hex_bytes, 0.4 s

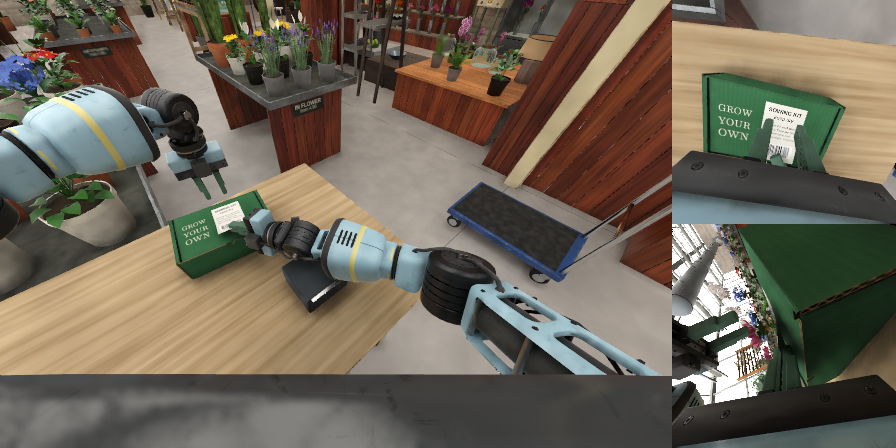R -264 453 372, -91 20 37, 13 97 -22, 0. L -320 399 448, 0 100 0, 85 0 53, 30. Base. Head 0 50. Camera 547, 0 77 64, 100 0 0

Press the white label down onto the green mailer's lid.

800800800800800800FED7DB815A6F7EA7EB7FFB93800800800800800
